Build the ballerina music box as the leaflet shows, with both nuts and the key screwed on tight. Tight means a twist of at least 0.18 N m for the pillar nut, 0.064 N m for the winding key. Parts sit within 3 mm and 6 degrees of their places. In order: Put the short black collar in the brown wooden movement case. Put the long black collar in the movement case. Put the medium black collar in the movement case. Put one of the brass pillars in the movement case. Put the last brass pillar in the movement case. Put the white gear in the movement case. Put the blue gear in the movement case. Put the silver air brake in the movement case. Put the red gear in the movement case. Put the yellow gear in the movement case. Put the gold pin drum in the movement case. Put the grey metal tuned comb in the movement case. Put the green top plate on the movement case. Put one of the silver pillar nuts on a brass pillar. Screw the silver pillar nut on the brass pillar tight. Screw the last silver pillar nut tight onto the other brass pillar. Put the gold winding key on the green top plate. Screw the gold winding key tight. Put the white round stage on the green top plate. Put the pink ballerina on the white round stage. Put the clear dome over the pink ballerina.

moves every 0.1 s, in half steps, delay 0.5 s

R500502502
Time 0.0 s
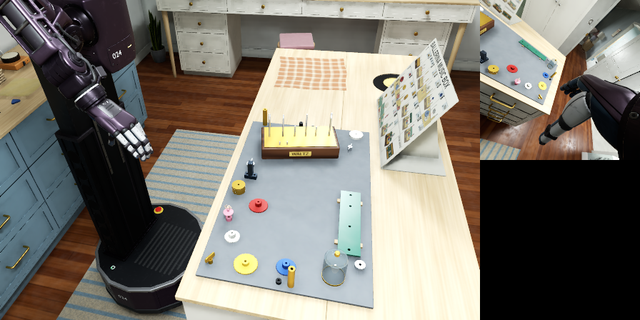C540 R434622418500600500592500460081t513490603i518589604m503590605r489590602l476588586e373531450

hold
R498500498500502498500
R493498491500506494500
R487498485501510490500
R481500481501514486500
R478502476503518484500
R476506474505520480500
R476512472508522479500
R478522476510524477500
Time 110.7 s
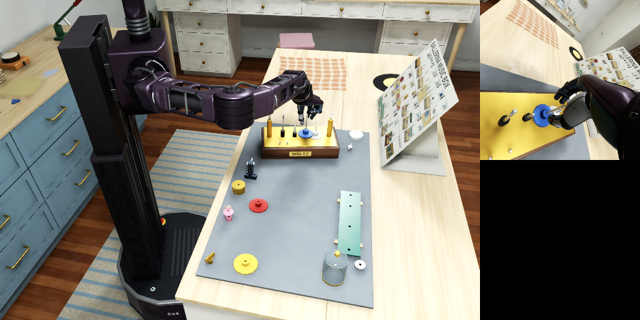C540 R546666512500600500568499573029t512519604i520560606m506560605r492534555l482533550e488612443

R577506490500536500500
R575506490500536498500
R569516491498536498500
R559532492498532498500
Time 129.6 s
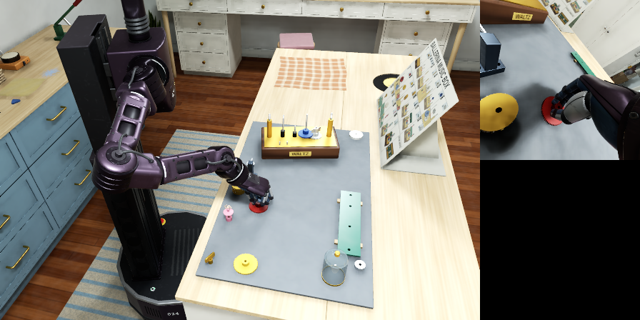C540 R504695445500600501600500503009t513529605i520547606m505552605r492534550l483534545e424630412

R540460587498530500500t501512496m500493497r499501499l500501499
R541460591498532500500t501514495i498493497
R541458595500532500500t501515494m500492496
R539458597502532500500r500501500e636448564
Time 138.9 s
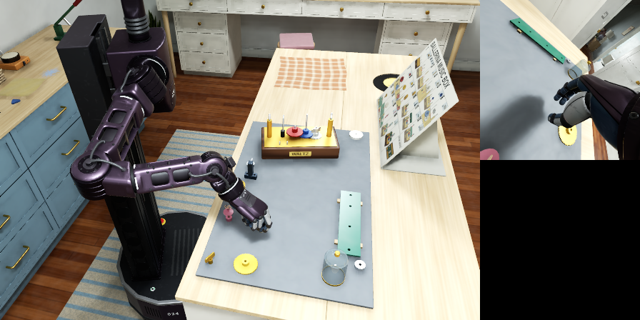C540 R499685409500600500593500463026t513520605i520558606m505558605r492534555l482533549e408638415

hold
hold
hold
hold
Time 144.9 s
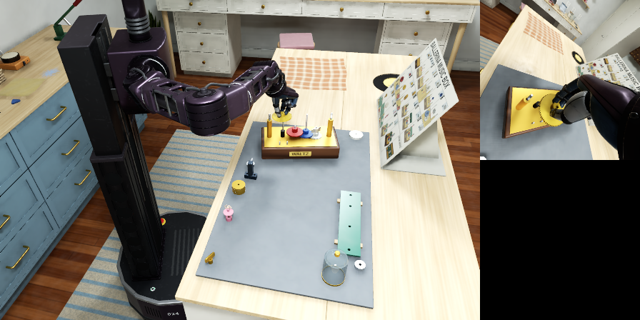C540 R526658508500600500563501578010t514529605i520550606m505551605r491536547l482535542e478606434

hold
hold
hold
Rt501515495m500494498
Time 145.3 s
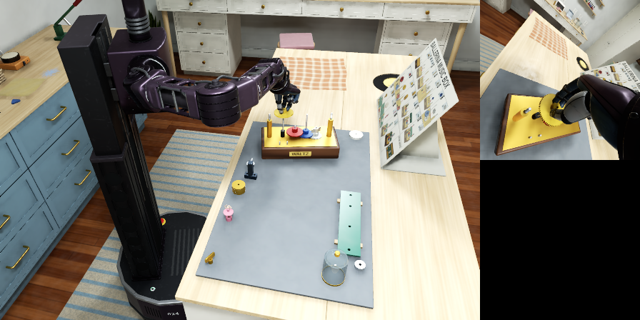C540 R526661511499600500560501580010t514529605i520550606m505551605r491536547l482535542e480606436

hold
hold
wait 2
R494502506
hold
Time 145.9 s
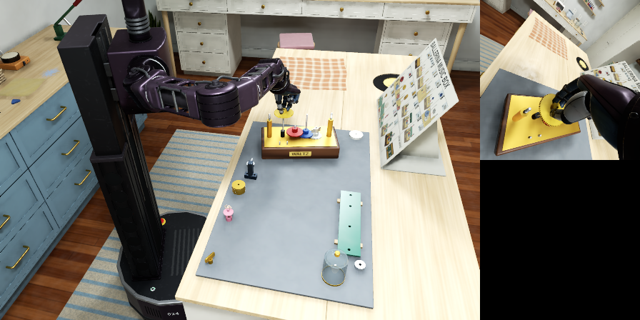C540 R526661511500600500560500580010t513529605i520550606m505551605r491536547l482535542e480606436

hold
hold
hold
hold
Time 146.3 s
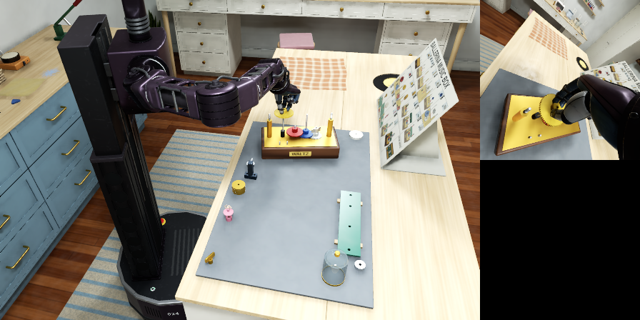C540 R526661511499600500560500580010t512529605i520550606m505551605r491536547l482535542e480606436

hold
R496504504
R496506504
R496508504
R496510504
R496514504
R496514504
R496514504
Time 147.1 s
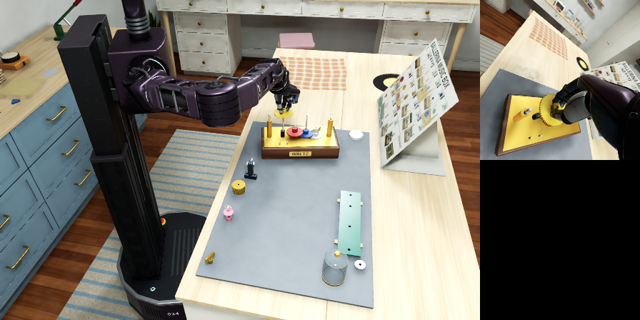C540 R526661512500600500560500580010t512529605i520550606m505551605r491536547l482535542e480607436

R494512504
R494510504
hold
R496502504
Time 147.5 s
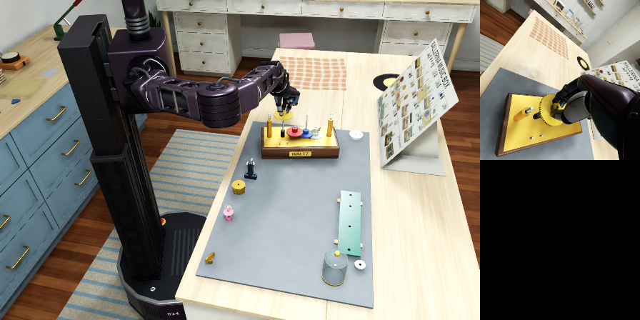C540 R526663512500600500560500580010t512529605i520550606m505551605r491536547l482535542e481608436

hold
hold
R496512504
R496528504
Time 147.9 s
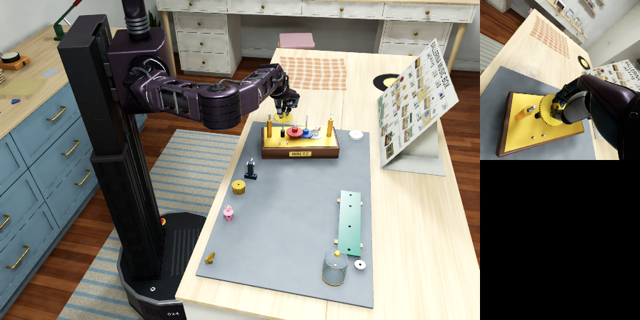C540 R526665512499600500560500580010t512529605i520550606m505551605r491536547l482535542e481608436

R496542504
R494550504
R494548504
R494540504e500516496
R496526504e500508498
R496512506
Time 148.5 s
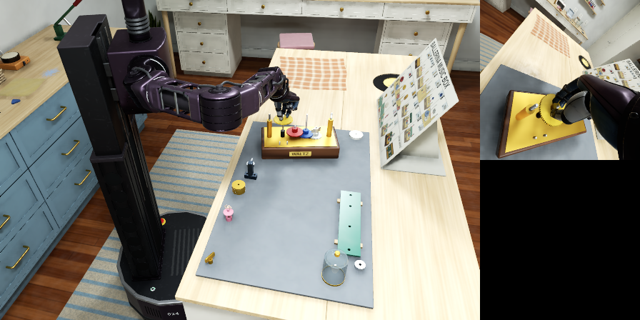C540 R526669512499600500560500580010t512529605i520550606m505551605r491536547l482535542e482611436

hold
R494502504
hold
Rt502511497i499493498m500495498
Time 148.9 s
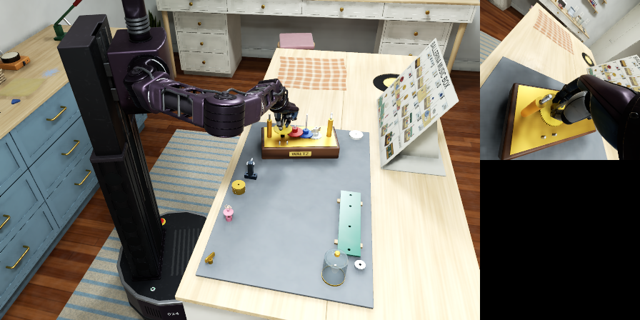C540 R526677512499600500560500580010t512529605i520550606m505551605r491536547l482535542e483614437

Rt501503499i500498499m500498499
Rt500499500i500501500m500501500
Rt500497500i500504500m500504500
Rt500495500i500506500m500506500
Rt500482499i501518499m500517499r500500501l500499501
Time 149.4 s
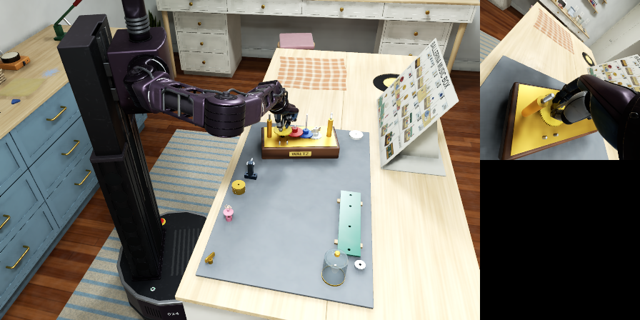C540 R526677512500600500560500580010t512528605i520550606m505551605r491536547l482535542e483614437

Rt500482500i499518500m500516500r500498505l500499503
Rt500487500i499512500m500511500r500499504l501498506
Rr500498504
Rt501499500r500498503l500500501
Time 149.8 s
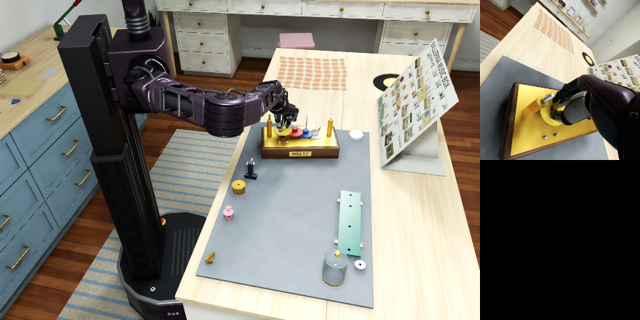C540 R526677512500600500560500580017t512525605i520554606m505555605r491536547l482535542e483614437

Rr500499503l500500501
Rl500500501
Rl501499502
Rr500501501l500500501
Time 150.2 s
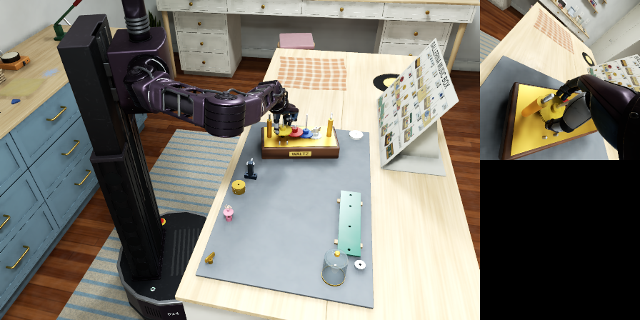C540 R526677512500600500560500580050t512508605i520571606m505571605r491534552l482533548e483614437

R496498504l500500501
R496480504l500500501
R494456502
R490432497
R481424485500496500500
R463450461500484500500
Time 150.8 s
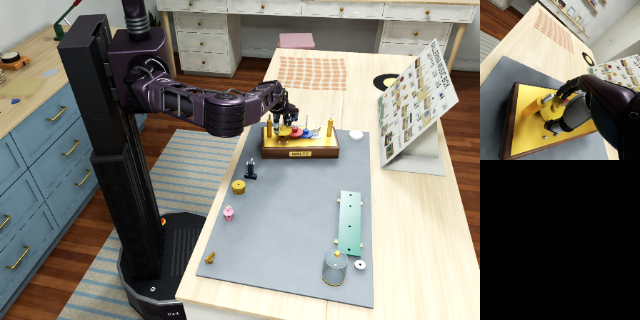C540 R526677512500600500560500580051t513508605i520571606m505571605r491534555l482533549e483614437

R447484436500472500500
R438512421500466500500
R436528419500466500500
R436538419500466502500
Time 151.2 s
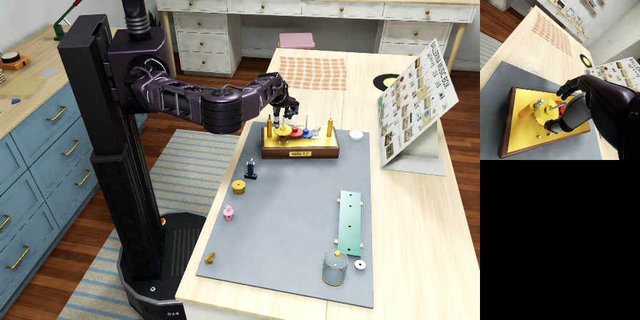C540 R525667511500600500560500580051t513508605i520571606m505571605r491534555l482533550e479609434

R438540419498466502500
R438540419498468500500
R436540419498468500500
R434542419500468502500
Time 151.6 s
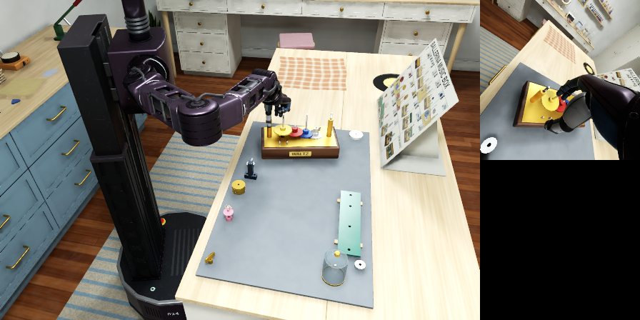C540 R515664497501600500543499590051t513508605i520571606m505571605r491534555l482533550e464615422

R438542421498468502500
R447548430498472502500
R458552447498478502500
R476548472
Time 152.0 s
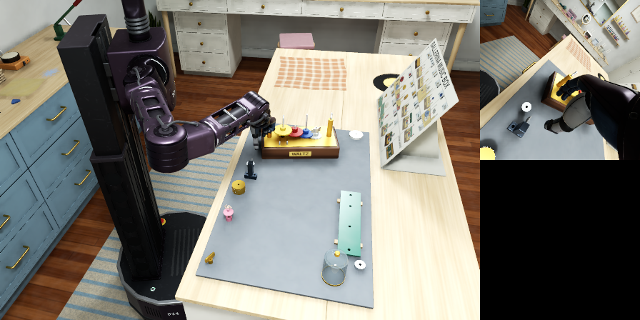C540 R503671479501600501521499598051t513508605i520571606m505571605r491534555l482533550e446622414

R489540491
R496524500
hold
R496502504
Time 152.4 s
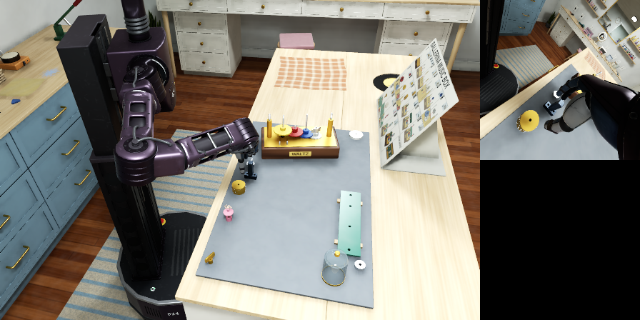C540 R492680464501600501500499600051t513508605i520571606m505571605r491534555l482533550e434626412

hold
hold
hold
hold
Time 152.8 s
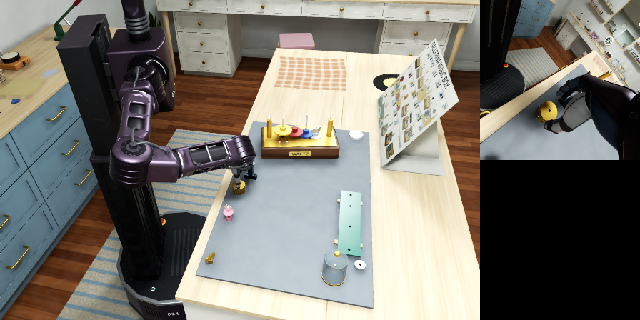C540 R490686461500600500497500600051t513508605i520571606m505571605r491534555l482533550e434626412

hold
R496518504
R496536504
R498540502
R498534502
R496520504
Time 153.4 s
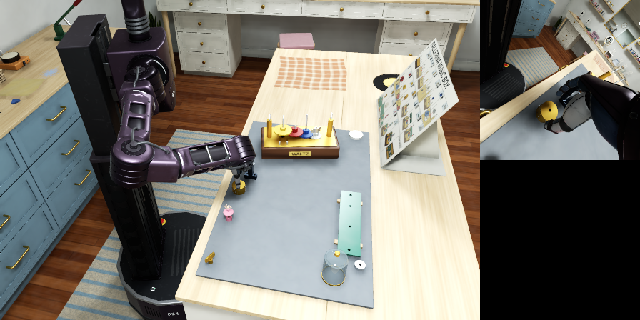C540 R490686461500600500497500600051t513508605i520571606m505571605r491534555l482533550e434626412

R496508504
hold
hold
hold
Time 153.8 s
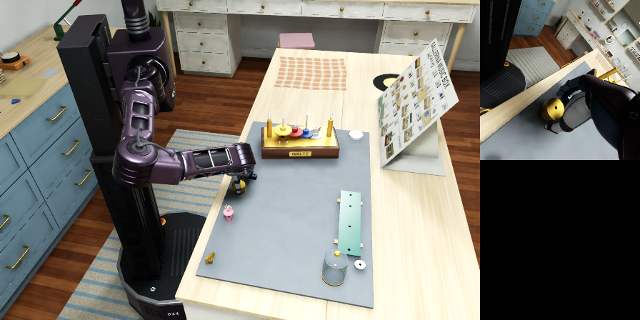C540 R490694461499600500497500600051t513508605i520571606m505571605r491534555l482533550e436626412

hold
Rt500504500i500496500m500495500
hold
Rt500504500i500496500m500495500
Rt500504500i500495500m500495500
Rt500504500i500495500m500495500
Rt500504500i500494500m500498500
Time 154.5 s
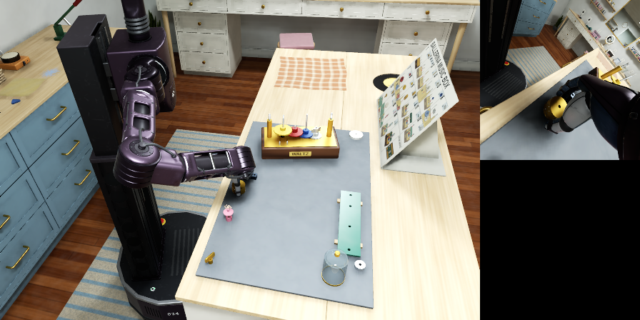C540 R489695461500600500497500600049t513509605i520570606m505570605r491534555l482533550e436626412

Rt500505500i500494500m500501500
Rt500502500i500499500m500499500
Rt500507499i500497499m500496499r500500499l500500499
Rt500511497i499494498m500494498r500500497l501500498
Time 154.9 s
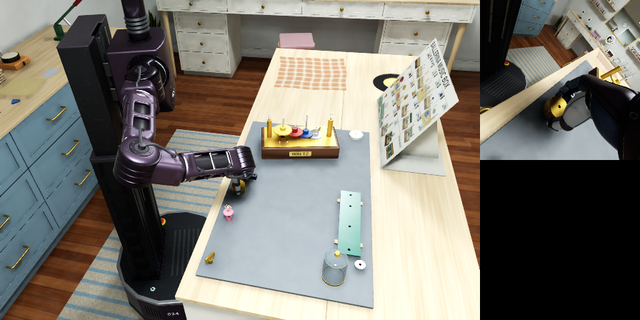C540 R489694461500600500497500600038t513514605i520564606m505564605r491534555l482533550e436626412

Rt500509498i499495499m500495499
Rt501510498i499494499m500495499l501500498
Rt501511498r500500498l500500498
Rr500500498
Rr500500498l500500498
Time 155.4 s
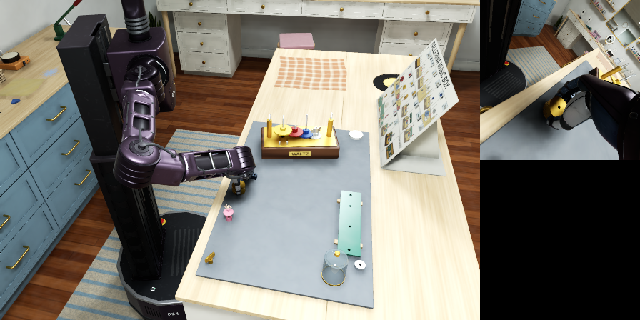C540 R489694461500600500497500600035t513515605i520562605m505563605r491534554l482533549e436626412

Rt501511498m500495499r500500498
R498488504t501512498r500500498l500501498
R498468504m500494499r500501498
R496444504i500493499r500501498l500501498
R496420504500498500500t501513498m500494498
R509416519r500501499l500501499
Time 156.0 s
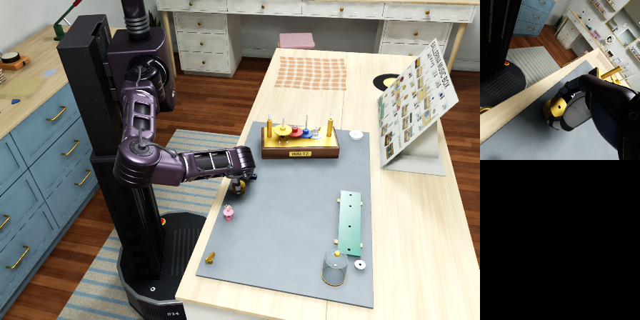C540 R489695461500600500497500600034t513515604i520561605m505562605r492534551l482533546e436626412

R527428544t502515497i499493498m500493498
R545448570
R556468584r500501499
R560476589
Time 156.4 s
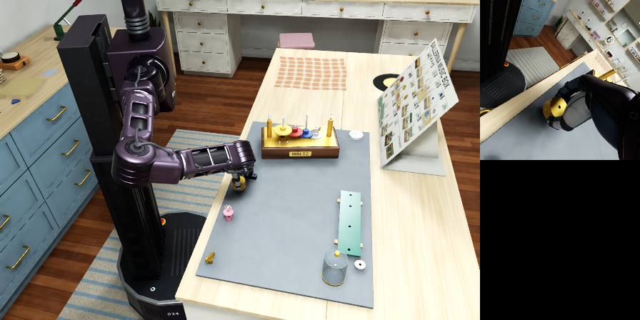C540 R489686461500600500497500600034t513515604i520561605m505562605r492534548l482534544e433626412

R558472587e597474537
R556466586500498498500
R556464586
R556466586
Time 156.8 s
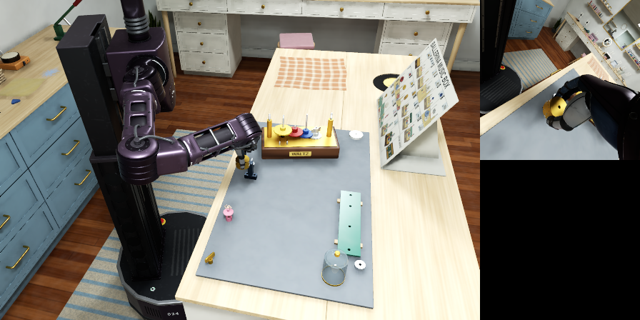C540 R496672471500600500496500600034t513515604i520561605m505562605r492535547l482535543e446623414

R556466586
R552468584
R548468578e561478563
R538484559500498498500
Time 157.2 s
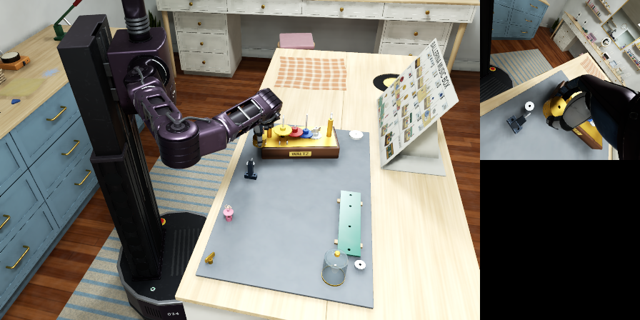C540 R509666488499600500495500600034t513516604i520561605m505562605r492536547l482535543e466617423

R520508534
R505520514
hold
hold
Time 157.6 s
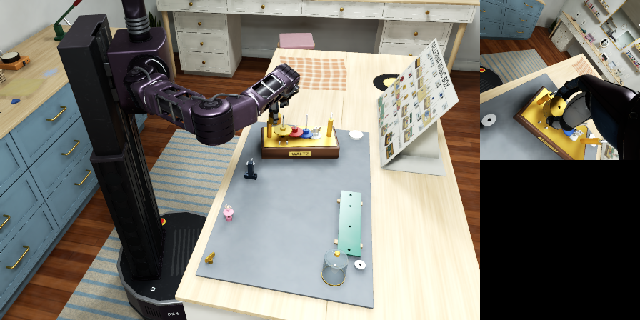C540 R521659506499600500495500600034t513516604i520561605m505562605r492536547l482535543e482612436

R496502504
hold
hold
hold
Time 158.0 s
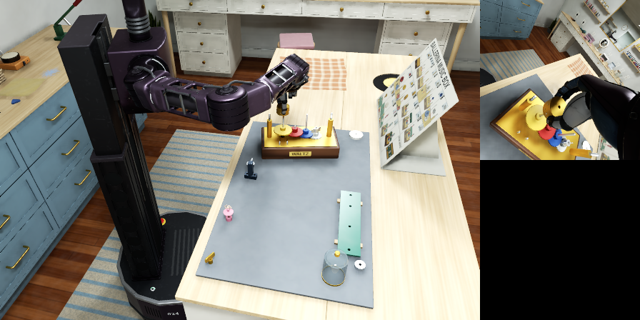C540 R526660512500600500494500600034t513516604i520561605m505562605r492536547l482535543e486612440

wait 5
R498502502
R498504502
R498506502
R498510504
R498512504
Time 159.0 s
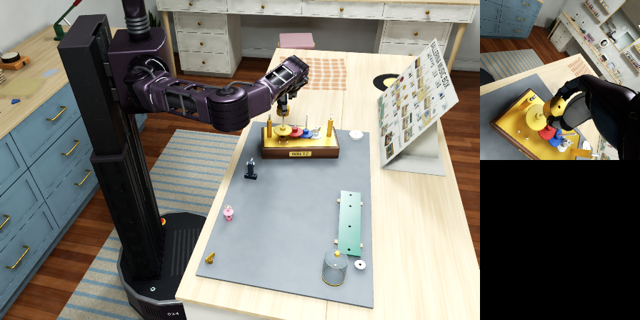C540 R526660512500600500494500600034t513516604i520561605m505562605r492536547l482535543e486612440

R496512504
R496512502
R496510502
R496506502
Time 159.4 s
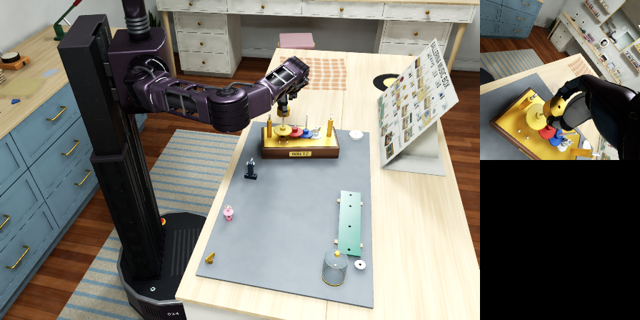C540 R526661512500600500494500600034t513516604i520561605m505562605r492536547l482535543e486613440

hold
hold
R496522504
R494542504
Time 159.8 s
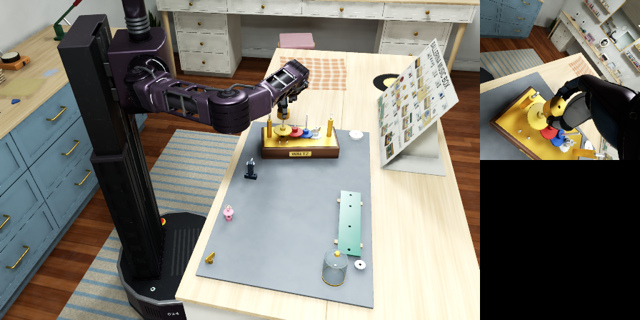C540 R526663512500600500494500600034t513516604i520561605m505562605r492536547l482535543e486614440

R496548504
R496542502
R496524502
hold
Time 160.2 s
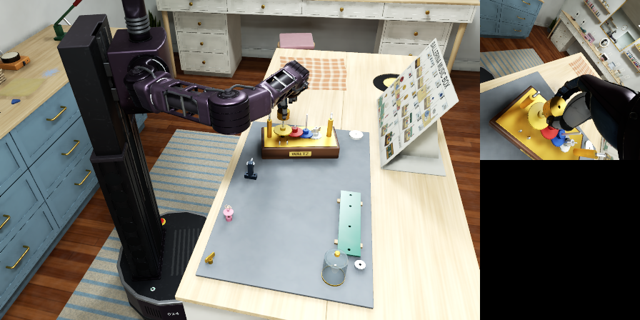C540 R526665512500600500494500600034t513516604i520561605m505562605r492536547l482535543e486615440

R496502504
hold
hold
Rt500507499i499496500m500497499
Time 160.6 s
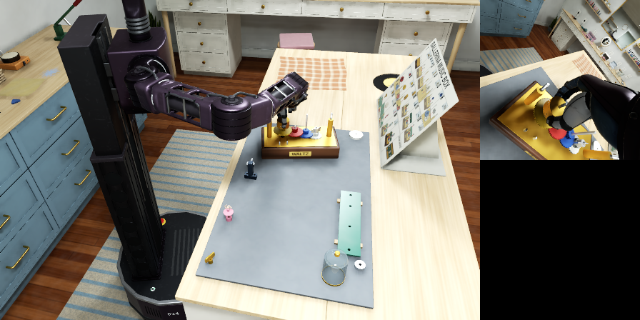C540 R526673512500600500494500600034t513516604i520561605m505562605r492536547l482535543e487619440

Rt501500500i500499500m500499500
Rt500498500i500502500m500502500
Rt500496500i500504500m500504500
Rt500495500i500506500m500506500r500500501l500500501
Rt500497500i500505500r500497503l500500503
Rr500498505l500499503
Rr500499503l501498505
Rt499500500r500500502l501498503
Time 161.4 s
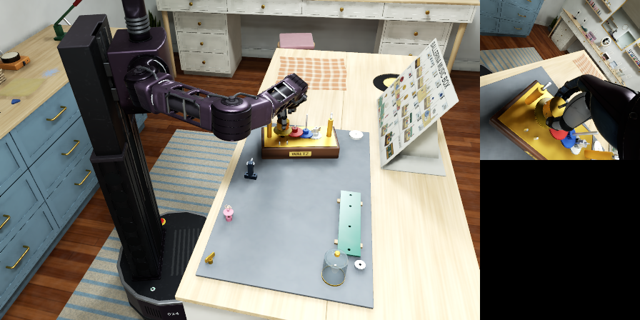C540 R526673512500600500494500600039t513513604i520563605m505564605r492536547l482535543e487619440

Rr500500502l501499502
R496492502l500500502
R496478502r500500502e498492498
R496468502e496482498
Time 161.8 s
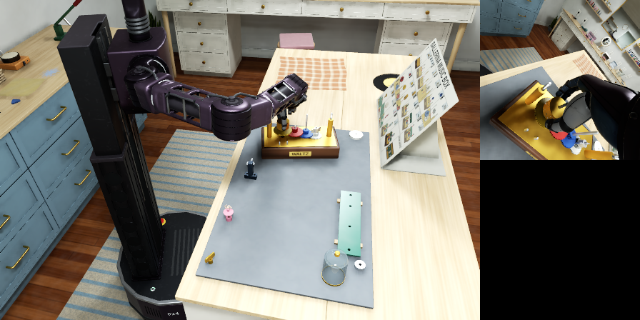C540 R526673512500600500494500600046t513510604i520568605m505569605r492534551l482534547e487619440

R496468504r500500502
R496478504
hold
hold
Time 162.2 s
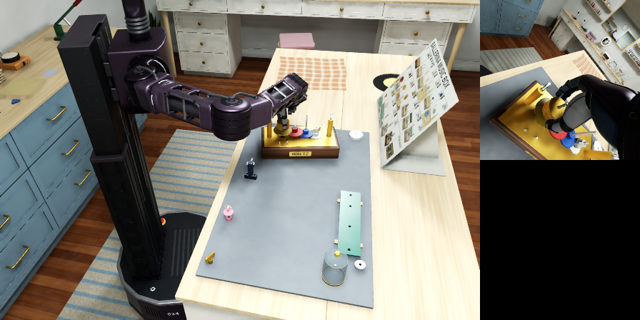C540 R526671512500600500494500600046t512510604i520568605m505569605r492534553l482533550e486618440

hold
R496480502
R496458504
R496452504
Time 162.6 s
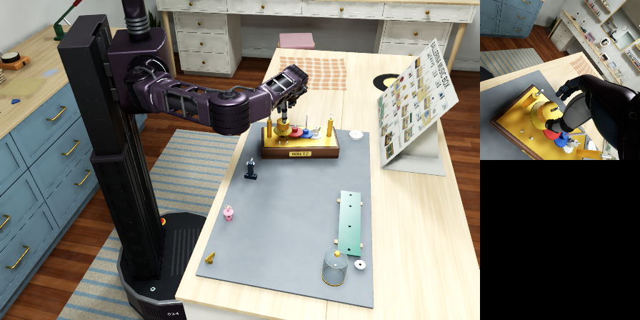C540 R526666512500600500494500600046t512510604i520568605m505569605r492534555l482533550e486615440

R498460504
R498476504
hold
hold
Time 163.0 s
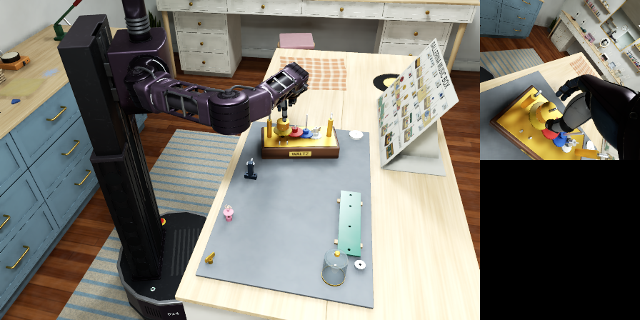C540 R526662512500600500494500600046t512510604i520568605m505569605r492534555l482533550e486613440

R496502502
hold
B499497500
B496489501
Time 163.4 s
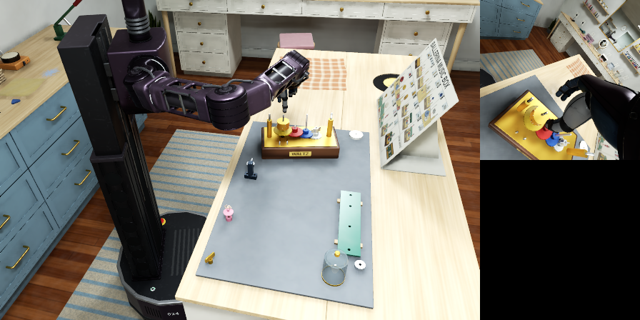C540 R526656512500600500494500600046t512510604i520568605m505569605r492534555l482533550e485611440

B493477501
B489465501
B485455500
B483450500
B482447501
R495500508500500500500 B483448503
